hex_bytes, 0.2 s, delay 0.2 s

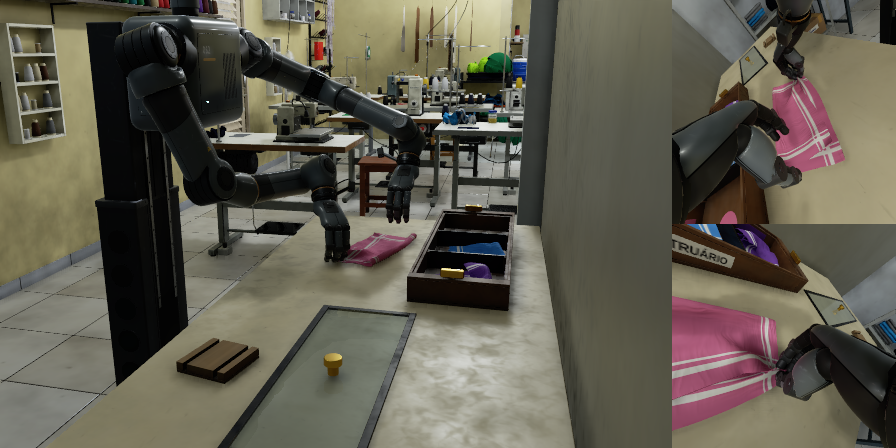R -3 486 1516, -4 100 -3, 33 -1 -94, 2, tips 18 42 120, 25 59 123, 6 63 123, -14 63 121. L 163 431 1701, 0 100 1, 29 -1 96, 55, tips 17 -11 124, 27 -82 124, 6 -83 125, -16 -82 121. Base. Camera 501, 0 26 97, 100 1 0

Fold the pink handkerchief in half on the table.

800800800800800800FFD8008008008008008008007F38018037E78018008008008008008006C9800800800800800800800800800800800800800800800
